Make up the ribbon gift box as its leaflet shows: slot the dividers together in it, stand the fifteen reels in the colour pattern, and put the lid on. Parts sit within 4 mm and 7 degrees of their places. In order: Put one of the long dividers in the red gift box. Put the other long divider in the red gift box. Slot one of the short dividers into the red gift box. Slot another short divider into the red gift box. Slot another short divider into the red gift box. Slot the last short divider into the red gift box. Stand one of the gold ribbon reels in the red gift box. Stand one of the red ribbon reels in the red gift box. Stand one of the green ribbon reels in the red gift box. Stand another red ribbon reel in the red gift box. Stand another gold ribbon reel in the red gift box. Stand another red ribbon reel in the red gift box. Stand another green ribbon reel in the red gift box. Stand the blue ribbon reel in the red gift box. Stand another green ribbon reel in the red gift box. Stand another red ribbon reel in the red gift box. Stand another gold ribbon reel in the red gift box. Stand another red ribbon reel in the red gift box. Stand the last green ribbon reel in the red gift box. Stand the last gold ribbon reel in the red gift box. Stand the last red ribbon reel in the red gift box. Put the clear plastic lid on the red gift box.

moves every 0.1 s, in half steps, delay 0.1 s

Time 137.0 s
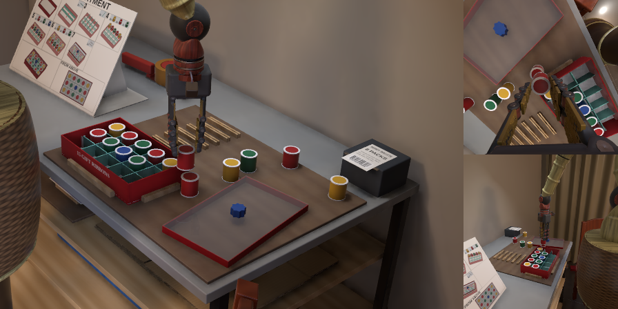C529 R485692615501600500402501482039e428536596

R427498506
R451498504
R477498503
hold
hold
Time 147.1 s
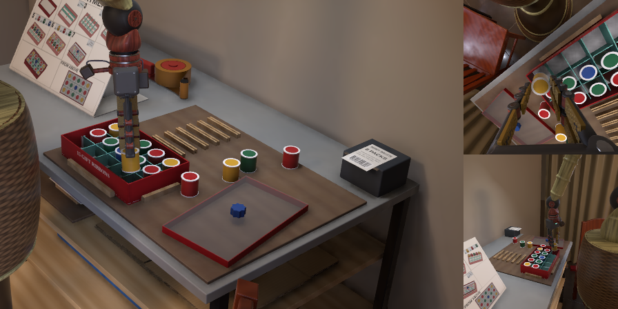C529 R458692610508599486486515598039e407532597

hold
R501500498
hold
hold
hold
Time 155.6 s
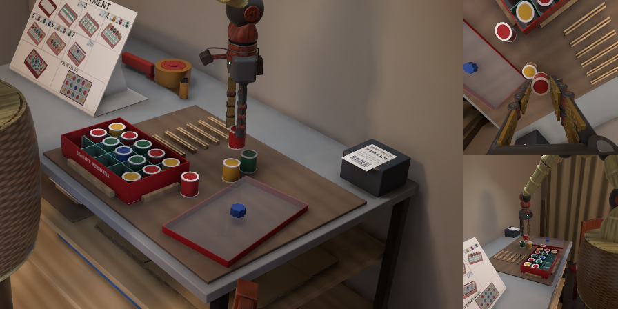C529 R514691639502600501482499598039e441550608

R391498464
R391498464
R389500463
R389500463
R389500463
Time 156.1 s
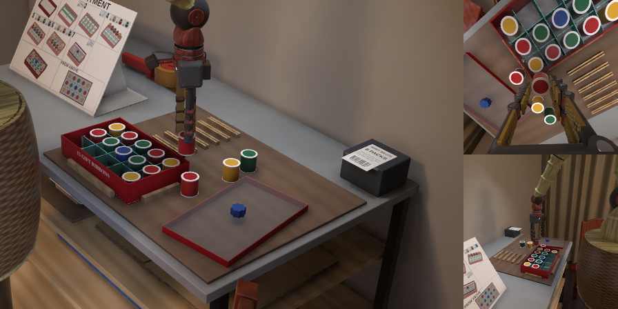C529 R485691629502600501482500598039e425539602

R391500464
R393500465
R401498468
R423498474
R448498481
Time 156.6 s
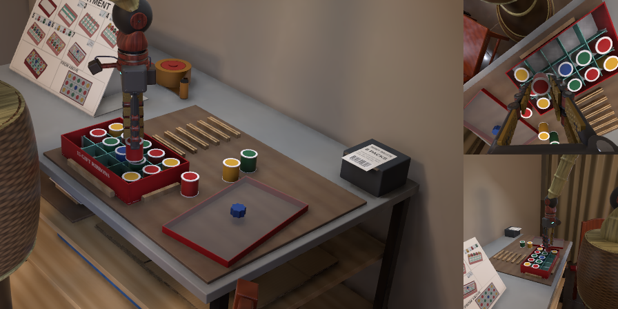C529 R456692620502600501482500598039e410531597

R476500490
hold
R498498499
hold
R498500496
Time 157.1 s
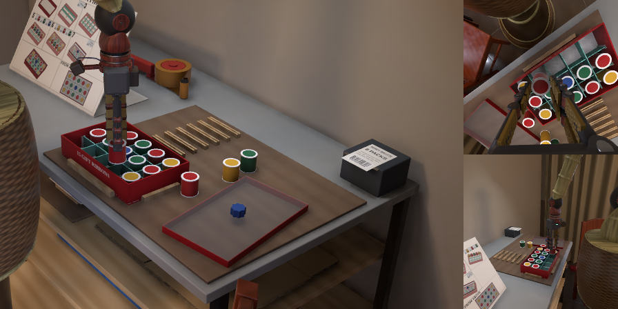C529 R450692618501600500482500598039e407530596

R499522497500498500500
R501546498502494501500
R500554500
R501548498500498500500
R499536497
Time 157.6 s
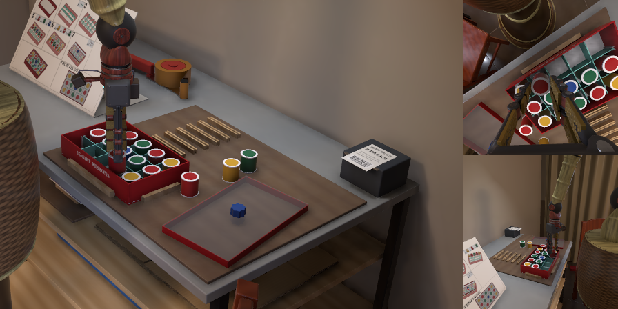C529 R450701618500600501480499598039e413535599

R497524498501498498510
R497514498501498498505
R498506499
hold
hold
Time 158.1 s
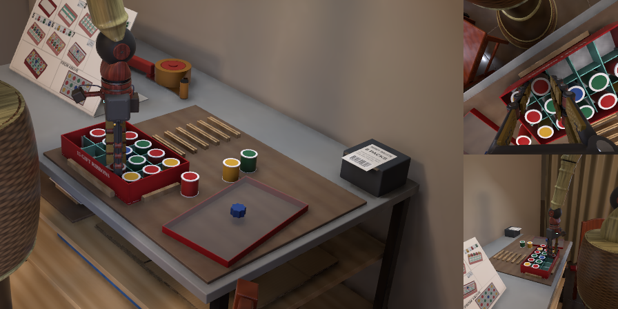C529 R450708618500600501479499598044e418540601

hold
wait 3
R498498499
hold
R499500497
hold
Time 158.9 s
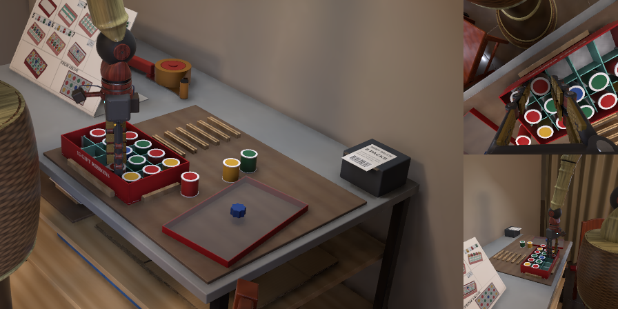C529 R450708618500600501479499598044e418540601

hold
hold
R500472500500500500509
R510450503
R540450514
R570466522500502500500
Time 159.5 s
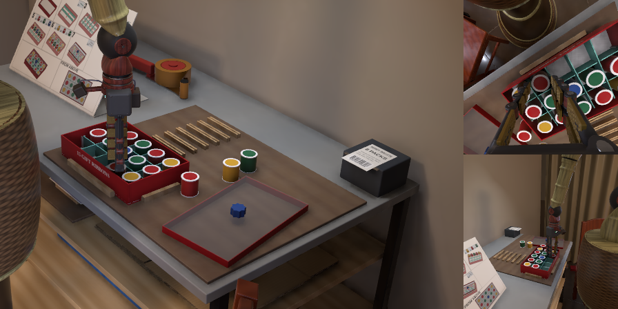C529 R451703618501600501479499598044e415537600

R593482531
R596496533
R595500532500502500500
R593498531
R593498531
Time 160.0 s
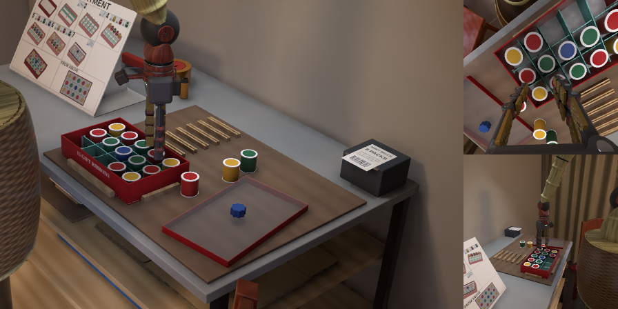C529 R474699626500600500480499598053e425540603

R593498531
R595498532501502498500
R594498534
R592500533
R590500532
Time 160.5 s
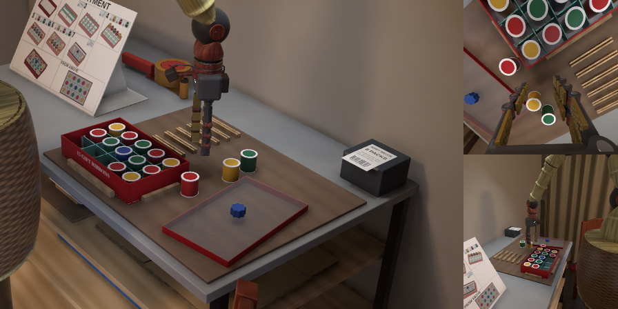C529 R500700635499600501481499598053e438550607

R589498531499502497500
R581496528
R561496522
R539498513
R517496507
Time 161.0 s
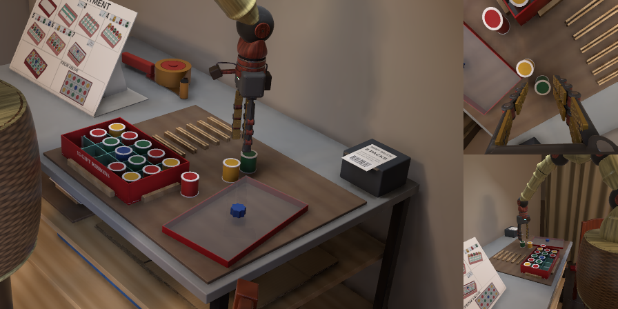C529 R522700643499600500482500598053e450561611

hold
Re491518499
R496496500501500498500
hold
hold
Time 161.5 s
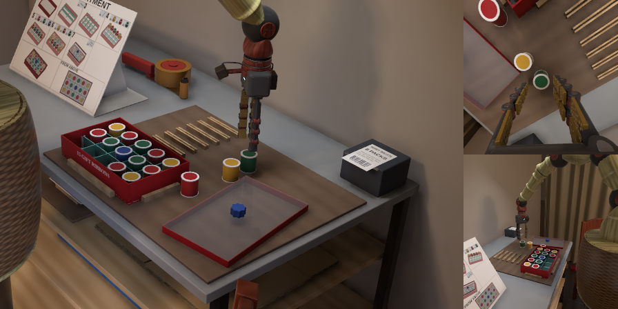C529 R525700643500600500482500598053e450563612

R498518499
R497534501500500500477
R496538500
R499524502
R496512500
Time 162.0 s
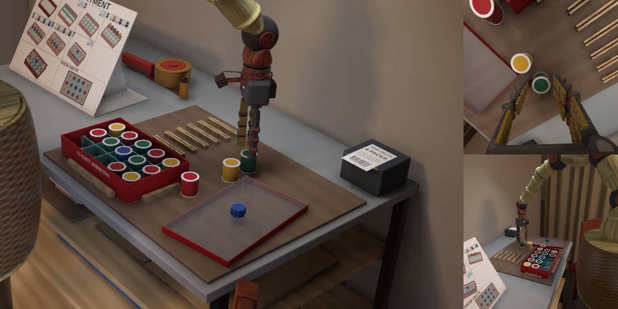C529 R525706644500600500482500598053e452567612

hold
hold
hold
hold
hold
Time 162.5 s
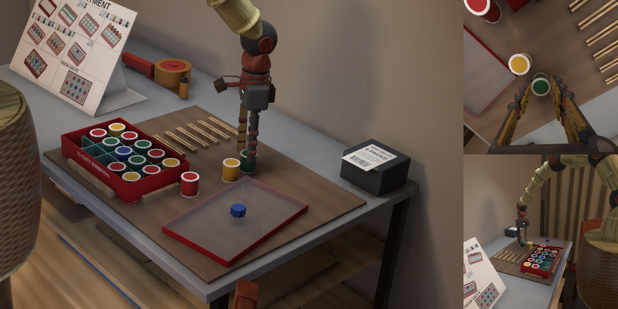C529 R524708644500600501482500598039e453568613

R498496499
hold
R498494499
Re497512501
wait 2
R496468500
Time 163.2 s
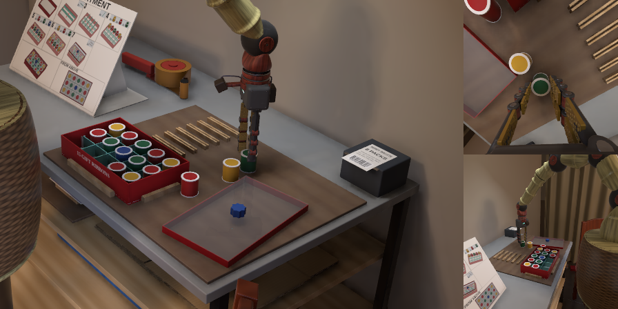C529 R525708644500600501482500598039e452568612

R494440499
R486416496
R469416494
R439438490
R410472484
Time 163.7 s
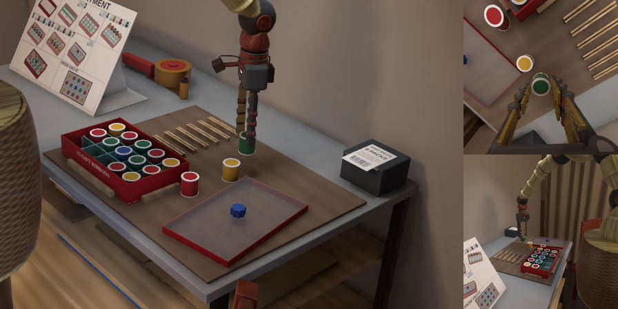C529 R522694643501600501482499598039e446557610

R394494480
R394498480
R394498480
R394500480
R395500478
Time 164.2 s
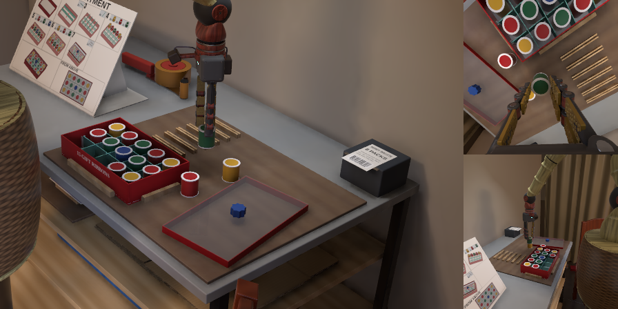C529 R496691638501600501482500598039e431544607

R394500480
R395498481
R395500481
R395500481
R396500479
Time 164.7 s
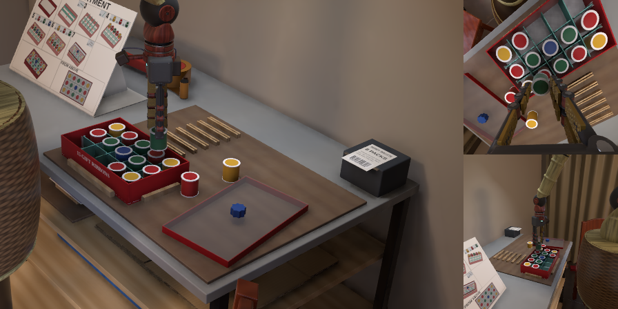C529 R468691633501600501482500598039e416536603

R401500479
R407500481
R430500485
R453498489
R478498494
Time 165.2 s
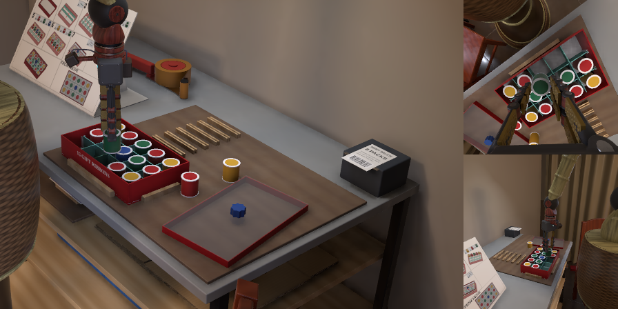C529 R444692628501600501482500598039e403530600

hold
hold
hold
hold
hold
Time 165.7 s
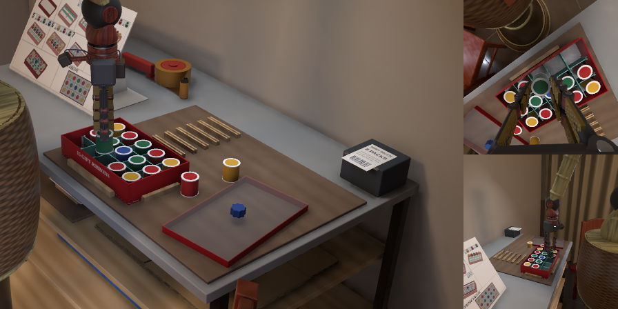C529 R441692628500600500482500598039e402530600

R498524496
R498548496
R499556497
R501548498
R498538496
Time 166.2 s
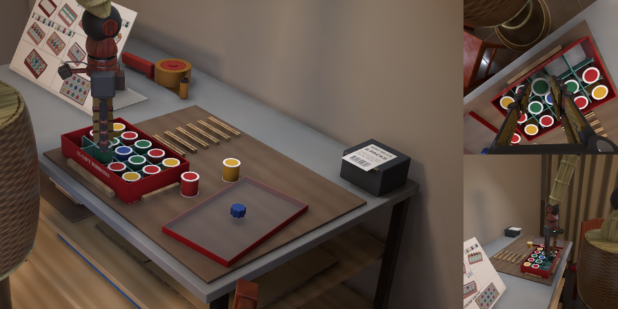C529 R441701628500600500482500598039e408535604

R496526495501500498510
R498514499501500498505
R498506499
hold
hold
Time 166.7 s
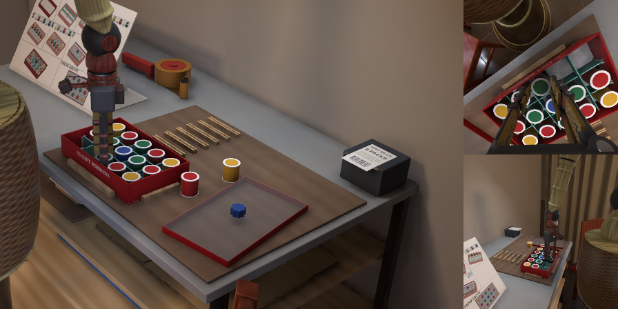C529 R441708628501600500482500598042e412540607

hold
R499498497
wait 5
R501498498
hold
hold
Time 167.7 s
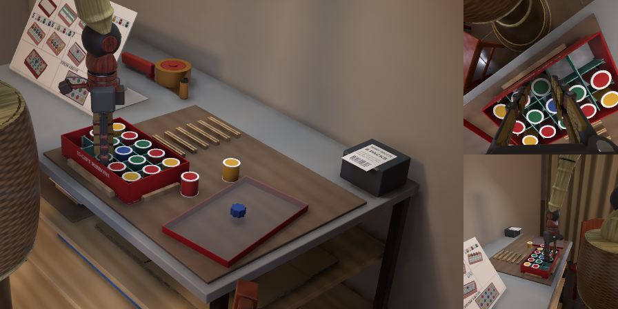C529 R441708627501600500482500598044e412541607

hold
R501472498500502500509
R508448498500506500500
R537448501500518500500
R568464503502530501500
R589482506502536501500
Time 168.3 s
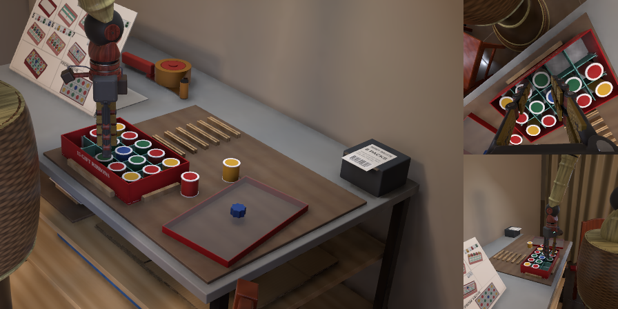C529 R444701627501600501488499599046e409536604

R595494504499538502500
R593500503498538499500
R591500502498536499500
R589498503501536498500
R589498503501536498500
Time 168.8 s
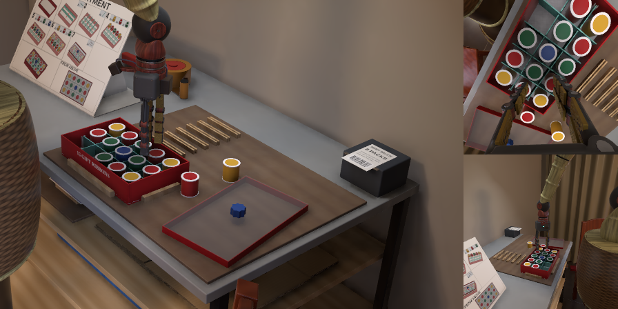C529 R469699629500600501522500597053e421540604

R590498504499536497500
R590500504498536499500
R592498505499536497500
R590498504501536498500
R588498505501536498500
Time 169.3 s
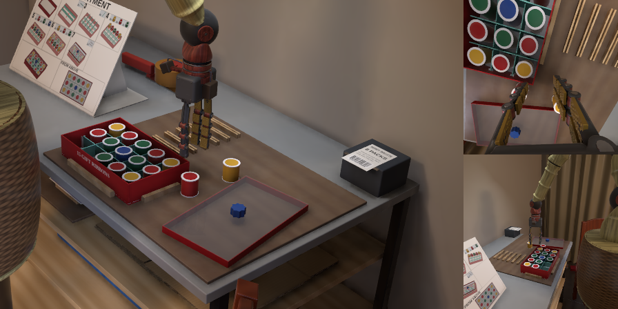C529 R494700630500600500554500584053e435547605

R583498504499534497500
R565498503499526497500
R542498504501518498500
R518496501501510498500
hold
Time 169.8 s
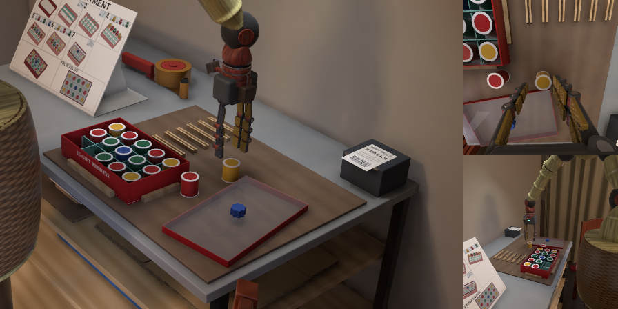C529 R513700631499600501574500567053e445555605

hold
hold
hold
hold
hold
R497496501
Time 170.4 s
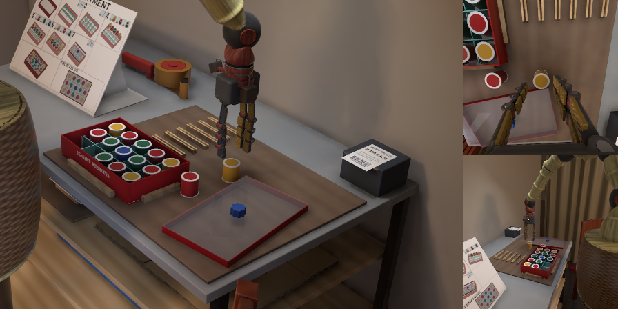C529 R514700631500600501575499566053e445555605

hold
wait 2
R497516501
R497534501498500499477
R496536502
R499524502
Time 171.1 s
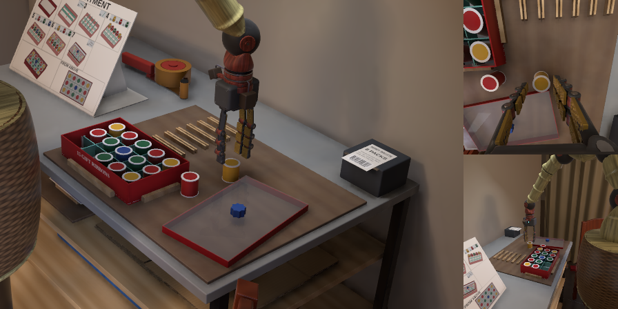C529 R514705632500600500575500566053e447558606

R497510501501500498500
hold
hold
hold
hold
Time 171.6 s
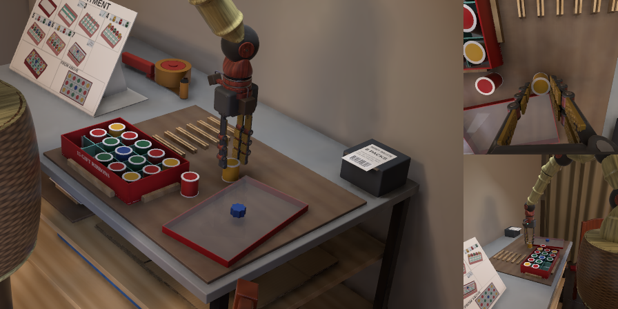C529 R514708632501600500575499566039e448560607

hold
R498468499
R494438499500504500500
R481414501499514502500
R460416505499526506500
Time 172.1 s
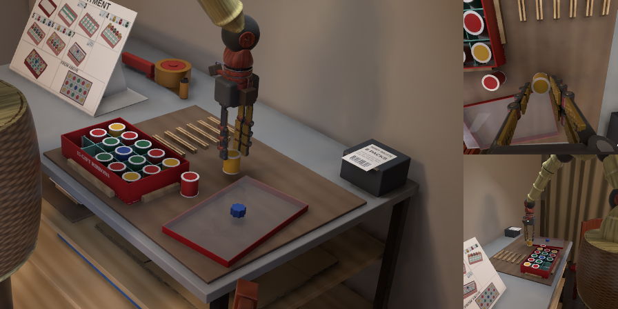C529 R514700632501600500577499564039e445556606

R430440513499530506500
R404474518499530506500
R390496517498532508500
R388500518498532508500
R389500516500530507500
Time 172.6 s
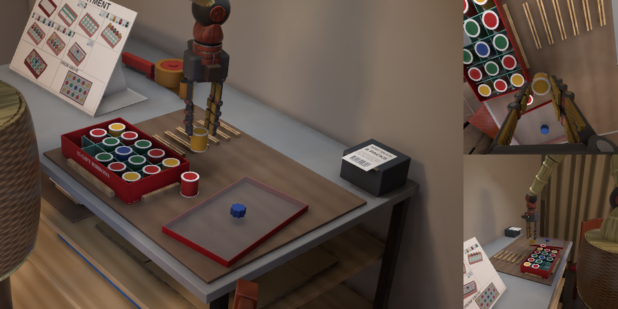C529 R492690635496600500591504540039e433543606

R388500518500530507500
R389498519500532507500
R389500519500532507500
R390500517502530508500
R390500517503530506500
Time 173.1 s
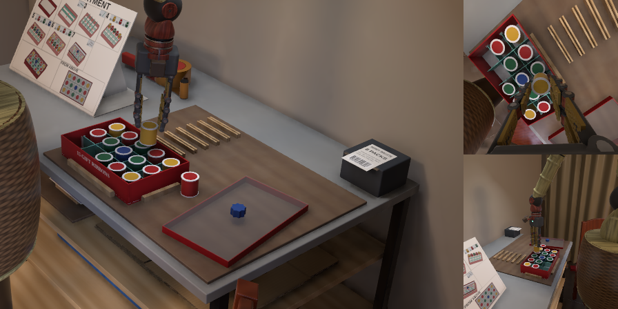C529 R463691641491600502599508513039e420536608

R389500516503532506500
R390500517503532506500
R393500516503530506500
R402500517503528506500
R426498512503522506500
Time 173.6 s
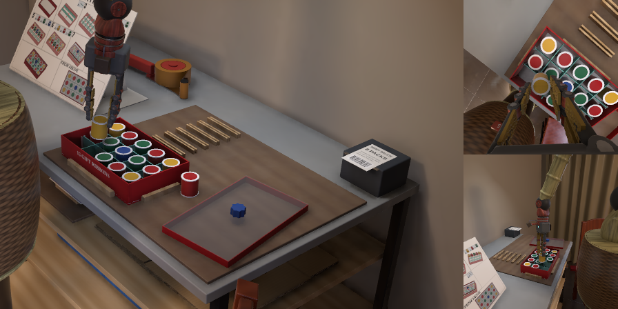C529 R434692645488599506598512485039e407531608

R450498506503514506500
R476498502
R493498500502502501500
hold
hold
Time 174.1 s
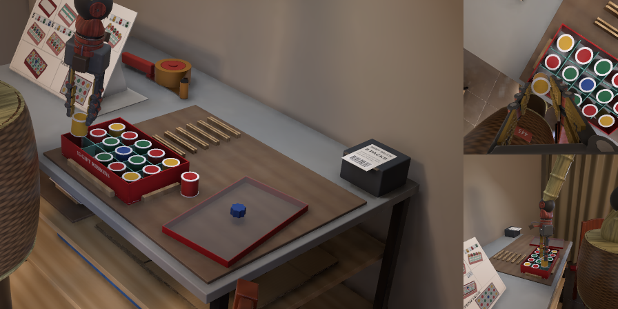C529 R425692647486599509596515477039e402530608

hold
hold
R500498496
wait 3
R502518497500498500500
R503538495500496500500
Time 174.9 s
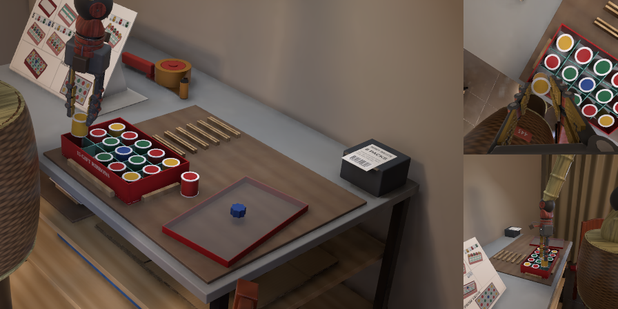C529 R425692647487599509596515477039e402530608

R501544494500496500500
R500536496503496499500
R499528497
R498522496
R499520497
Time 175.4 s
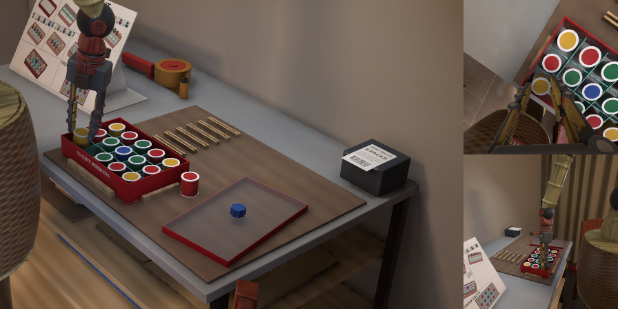C529 R425703647486599509597516480039e407538613

R498518499500500500510
R498510499500500500506
hold
hold
hold
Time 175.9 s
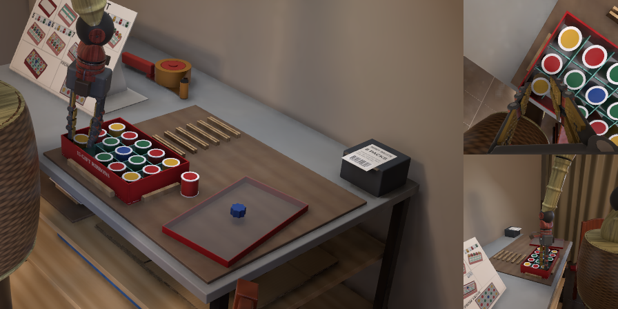C529 R425706647486599509597516480039e408541614

hold
hold
R501494498499506506500
R503492499497510512500
R504490500496512514500
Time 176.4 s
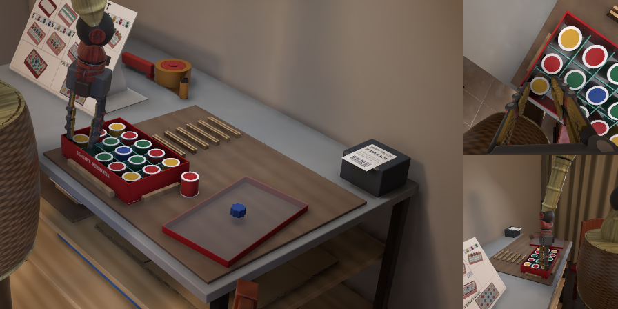C529 R425706647485598509596517478045e409541614

R503490499496512514500
R495492501498508511500
R487496502
R487498502500500500500
hold
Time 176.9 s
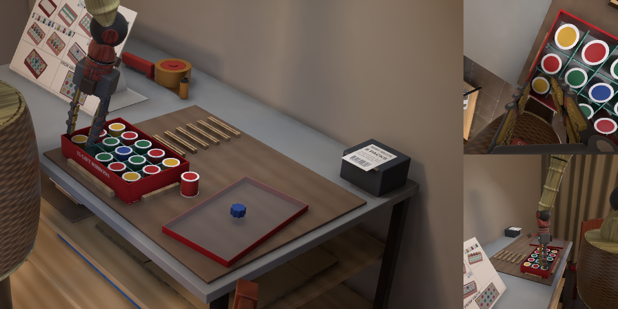C529 R425705648475597508592526470045e412541615

hold
hold
R511476493500498500508
R524458486500494500500
R541460478499484497500
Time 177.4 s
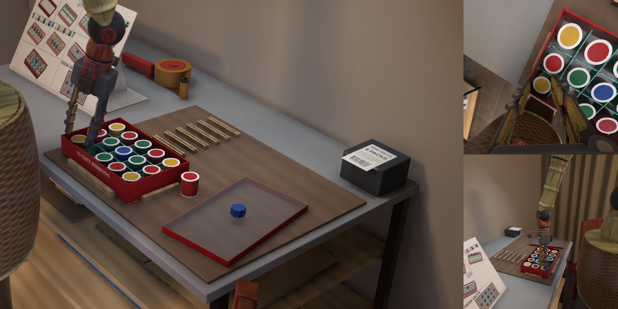C529 R425704647476597508592526471045e412540615

R553478468499472495500
R561490466498464492500
R564496466498462492500
R562500465498462492500
R562500465500462493500
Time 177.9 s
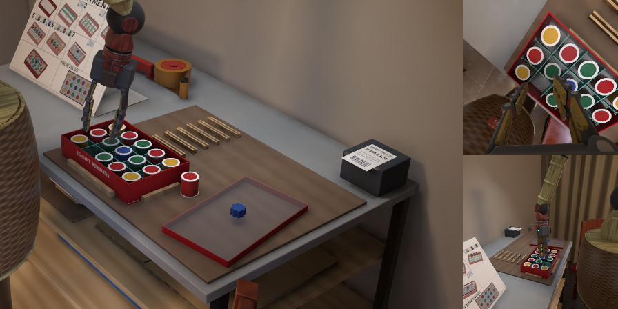C529 R439698640479598502598521494053e415537611

R561500464500464493500
R562498465501464491500
R562500465501462491500
R562500465501462491500
R562500465501464491500
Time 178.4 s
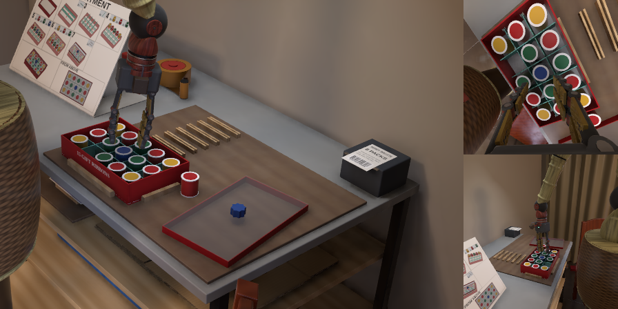C529 R456699631486599497595515527053e422539608

R561500466503464490500
R561500466503462490500
R561500466502462492500
R563498467504464493500
R561498466504464493500
